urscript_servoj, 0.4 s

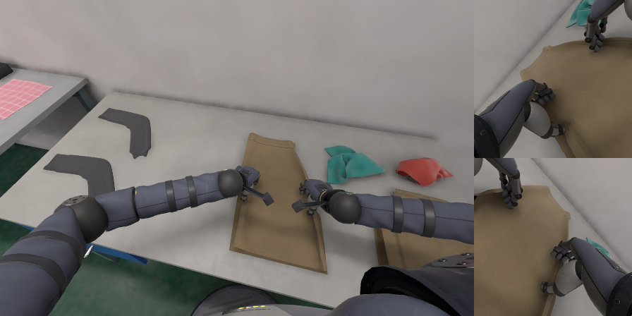R joints 13 72 -60 127 4 -59 86, 380 -308 819, 2 -1 -100, 99 -17 2, 60, tips 15 9 125, 21 84 125, 4 84 125, -12 85 121, -28 87 109. L joints 55 8 -92 89 24 -57 55, 462 -132 821, 2 -2 -100, -77 64 -2, 61, tips 15 -9 125, 21 -84 125, 4 -84 125, -12 -85 122, -27 -87 109. Torso joints 752. Base. Head -12 52. Camera 123 -16 1456, 60 -13 -79, -21 -98 0
servoj([0.2267, 1.2605, -1.0424, 2.2134, 0.0638, -1.0334, 1.5066]) # right
rq_move(97) # right
set_thumb([0.015, 0.009, 0.125]) # right
set_index([0.021, 0.084, 0.125]) # right
set_middle([0.004, 0.084, 0.125]) # right
set_ring([-0.012, 0.085, 0.121]) # right
set_little([-0.028, 0.087, 0.109]) # right
servoj([0.9528, 0.1444, -1.6027, 1.5565, 0.4237, -1.0025, 0.9532]) # left
rq_move(94) # left
set_thumb([0.015, -0.009, 0.125]) # left
set_index([0.021, -0.084, 0.125]) # left
set_middle([0.004, -0.084, 0.125]) # left
set_ring([-0.012, -0.085, 0.122]) # left
set_little([-0.027, -0.087, 0.109]) # left
set_torso([0.752])
set_base([0.000, 0.000, 0.0000])
set_head([-0.2086, 0.9066])

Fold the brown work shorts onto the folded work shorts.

servoj([0.2257, 1.2540, -1.0437, 2.2036, 0.0626, -1.0281, 1.5049]) # right
set_thumb([0.015, 0.010, 0.125]) # right
set_index([0.021, 0.085, 0.125]) # right
set_ring([-0.013, 0.085, 0.122]) # right
servoj([0.9487, 0.1430, -1.6038, 1.5492, 0.4193, -0.9958, 0.9530]) # left
set_thumb([0.015, -0.009, 0.124]) # left
set_middle([0.004, -0.085, 0.125]) # left
set_base([0.000, 0.000, 0.0003])
set_head([-0.2070, 0.9062])
